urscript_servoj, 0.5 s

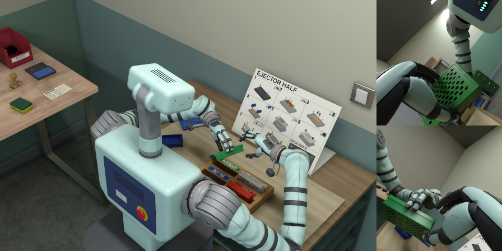R joints 27 34 -9 117 128 -76 -8, 373 -66 270, -12 74 -66, 21 67 72, 46, tips 13 10 104, 18 69 105, 3 68 105. L joints 43 40 -36 109 145 -69 -46, 341 -4 238, -19 -68 -71, 30 65 -70, 62, tips 13 -2 105, 18 -76 106, 3 -76 105. Torso joints 332. Base. Camera -638 -813 1353, 55 56 -62, 70 -71 -2
servoj([0.4755, 0.5850, -0.1645, 2.0429, 2.2418, -1.3202, -0.1411]) # right
rq_move(110) # right
set_thumb([0.013, 0.010, 0.104]) # right
set_index([0.018, 0.069, 0.105]) # right
set_middle([0.003, 0.068, 0.105]) # right
servoj([0.7554, 0.6910, -0.6333, 1.9026, 2.5334, -1.2120, -0.8001]) # left
rq_move(60) # left
set_thumb([0.013, -0.002, 0.105]) # left
set_index([0.018, -0.076, 0.106]) # left
set_middle([0.003, -0.076, 0.105]) # left
set_torso([0.332])
set_base([0.000, 0.000, 0.0000])

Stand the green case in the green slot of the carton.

servoj([0.4520, 0.5208, -0.2282, 2.0448, 2.1470, -1.2848, -0.1687]) # right
rq_move(166) # right
set_thumb([0.013, 0.022, 0.104]) # right
set_index([0.018, 0.058, 0.105]) # right
set_middle([0.003, 0.057, 0.105]) # right
rq_move(110) # left
set_thumb([0.014, -0.023, 0.105]) # left
set_index([0.017, -0.063, 0.106]) # left
set_middle([0.004, -0.069, 0.105]) # left
set_base([0.000, 0.000, -0.0001])
